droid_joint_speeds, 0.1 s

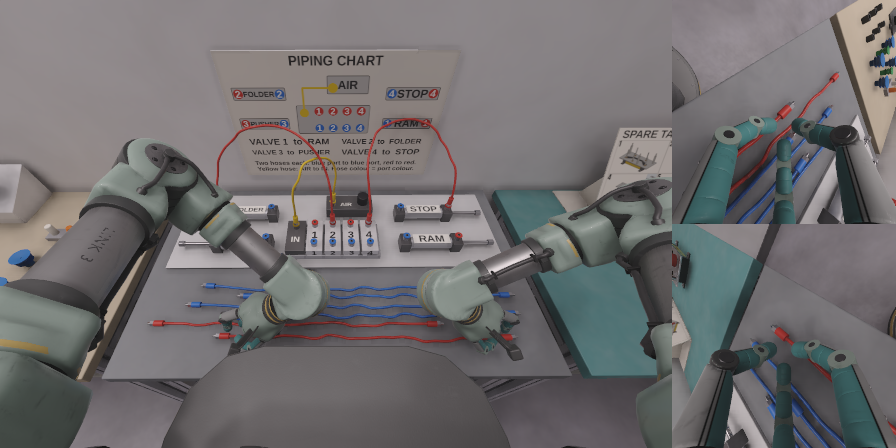R joints 80 36 -131 125 104 -125 55, 319 -341 53, 0 -66 -75, 1 75 -66, 21, tips 0 -18 147, 16 9 146, -16 9 146. L joints 84 10 -134 117 115 -113 60, 321 212 52, 1 67 -74, 2 74 67, 21, tips 0 19 146, 16 -9 147, -16 -9 146. Torso joints 459. Base. Head 0 50. Camera 103 -1 670, 64 0 -77, 0 -100 0

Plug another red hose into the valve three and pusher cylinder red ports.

[-0.20, 0.16, -0.02, -0.15, -0.32, -0.02, -0.22, 0.85, 0.000, 0.000, 0.000, 0.000, 0.000, 0.000, 0.000, 0.000, 0.000, -0.19, 0.24, 0.00, 0.01, -0.21, -0.14, 0.02, 0.85, 0.000, 0.000, 0.000, 0.000, 0.000, 0.000, 0.000, 0.000, 0.000, 0.002, 0.000, 0.000, 0.00, 0.00, 0.00]
